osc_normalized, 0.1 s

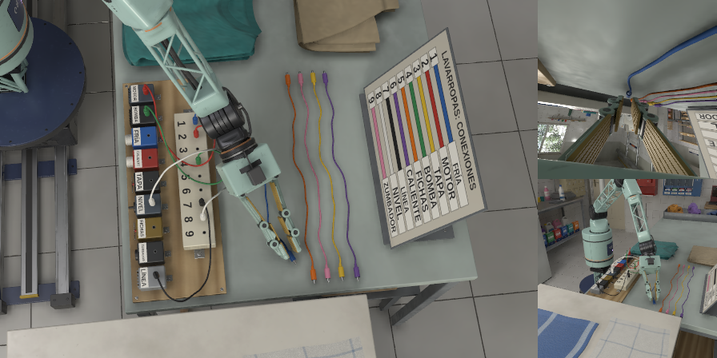R 799 -816 37, 37 -82 -43, 91 41 0, 20. Base. Camera 644 -1233 1686, 7 33 -94, 99 -11 4

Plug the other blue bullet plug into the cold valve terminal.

[0.000, 0.000, -0.024, 0.000, 0.000, 0.000, 0.77, 0.000, 0.000, 0.000]
